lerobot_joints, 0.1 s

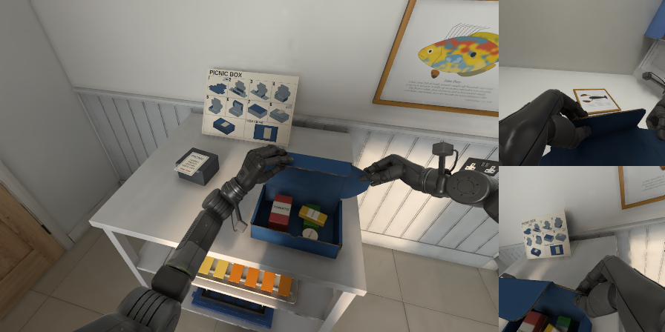R joints 61 63 -70 88 103 -23 37, 578 -259 1053, 17 80 -58, 98 -20 0, 0, tips 13 37 124, 17 49 125, 3 50 125, -13 50 122, -28 49 109. L joints 31 -2 -15 60 143 -58 -121, 571 -44 1093, 49 -87 2, 4 0 -100, 0, tips 17 -41 124, 24 -53 125, 4 -53 125, -13 -50 122, -26 -50 109. Torso joints 390. Base. Head 6 41. Camera 76 5 1491, 76 8 -65, 10 -100 0
{"right_j1.pos": 60.7, "right_j2.pos": 62.7, "right_j3.pos": -70.2, "right_j4.pos": 88.5, "right_j5.pos": 103.4, "right_j6.pos": -23.0, "right_j7.pos": 37.0, "right_grip.pos": 0, "right_thumb_x.pos": 13.0, "right_thumb_y.pos": 36.7, "right_thumb_z.pos": 124.1, "right_index_x.pos": 17.2, "right_index_y.pos": 48.7, "right_index_z.pos": 124.8, "right_middle_x.pos": 3.1, "right_middle_y.pos": 49.9, "right_middle_z.pos": 125.3, "right_ring_x.pos": -12.9, "right_ring_y.pos": 50.2, "right_ring_z.pos": 122.2, "right_little_x.pos": -27.7, "right_little_y.pos": 48.8, "right_little_z.pos": 109.4, "left_j1.pos": 31.3, "left_j2.pos": -2.1, "left_j3.pos": -15.1, "left_j4.pos": 59.8, "left_j5.pos": 142.8, "left_j6.pos": -57.8, "left_j7.pos": -121.5, "left_grip.pos": 0, "left_thumb_x.pos": 16.8, "left_thumb_y.pos": -40.9, "left_thumb_z.pos": 124.1, "left_index_x.pos": 24.2, "left_index_y.pos": -53.4, "left_index_z.pos": 125.2, "left_middle_x.pos": 4.2, "left_middle_y.pos": -52.6, "left_middle_z.pos": 124.7, "left_ring_x.pos": -12.6, "left_ring_y.pos": -50.3, "left_ring_z.pos": 121.6, "left_little_x.pos": -26.3, "left_little_y.pos": -50.3, "left_little_z.pos": 109.2, "t1.pos": 390.1, "forward.pos": 0.0, "left.pos": 0.0, "turn_left.pos": 0.0, "pan.pos": 5.6, "tilt.pos": 40.5}

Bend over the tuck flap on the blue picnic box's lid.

{"right_j1.pos": 60.8, "right_j2.pos": 62.7, "right_j3.pos": -70.4, "right_j4.pos": 88.5, "right_j5.pos": 103.2, "right_j6.pos": -23.0, "right_j7.pos": 37.4, "right_grip.pos": 0, "right_thumb_x.pos": 17.9, "right_thumb_y.pos": 65.7, "right_thumb_z.pos": 111.1, "right_index_x.pos": 19.8, "right_index_y.pos": 35.1, "right_index_z.pos": 118.9, "right_middle_x.pos": 4.2, "right_middle_y.pos": 43.6, "right_middle_z.pos": 120.9, "right_ring_x.pos": -11.9, "right_ring_y.pos": 44.5, "right_ring_z.pos": 119.6, "right_little_x.pos": -27.6, "right_little_y.pos": 48.7, "right_little_z.pos": 109.4, "left_j1.pos": 29.3, "left_j2.pos": 1.9, "left_j3.pos": -19.7, "left_j4.pos": 71.4, "left_j5.pos": 139.2, "left_j6.pos": -42.0, "left_j7.pos": -107.1, "left_grip.pos": 0, "left_thumb_x.pos": 12.6, "left_thumb_y.pos": -65.4, "left_thumb_z.pos": 112.9, "left_index_x.pos": 19.3, "left_index_y.pos": -35.7, "left_index_z.pos": 116.4, "left_middle_x.pos": 4.7, "left_middle_y.pos": -48.0, "left_middle_z.pos": 122.5, "left_ring_x.pos": -10.9, "left_ring_y.pos": -41.2, "left_ring_z.pos": 116.9, "left_little_x.pos": -24.9, "left_little_y.pos": -48.6, "left_little_z.pos": 108.5, "t1.pos": 390.0, "forward.pos": 0.0, "left.pos": -0.1, "turn_left.pos": 0.0, "pan.pos": 5.4, "tilt.pos": 40.5}
